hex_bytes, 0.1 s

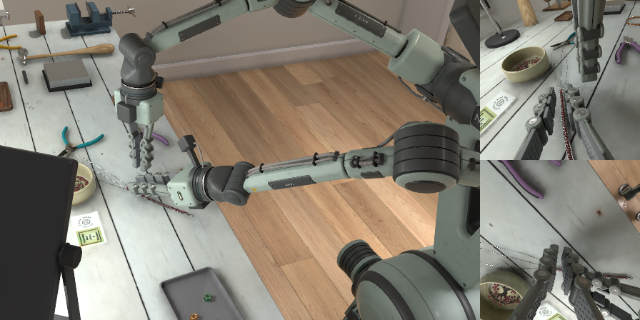R -154 735 979, 0 100 0, 85 0 -53, 8. L -148 751 920, -78 42 45, 50 0 87, 15. Camera 781, 4 59 80, 100 -7 0

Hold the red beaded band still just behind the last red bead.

7F98058127FE80280FEBF7E5800829800800800DE8
